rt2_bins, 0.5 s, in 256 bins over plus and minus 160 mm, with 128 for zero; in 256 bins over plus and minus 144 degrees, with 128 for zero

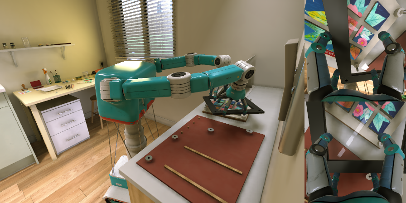R 610 -43 106, -8 31 -95, 85 -48 -23, 120, tips 0 -67 123, 66 0 123, 0 67 123, -66 0 123. L 572 115 98, 3 -14 -99, 85 -52 10, 120, tips 0 67 123, 66 0 123, 0 -66 123, -67 0 123. Base. Camera 476 -856 472, -32 87 -38, 95 31 -8

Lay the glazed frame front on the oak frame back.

0 125 139 127 128 128 125 43 128 128 128 128 128 128 128 128 128 128 128 128 133 141 127 128 128 124 42 128 128 128 129 128 129 128 128 128 128 128 128 126 128 128
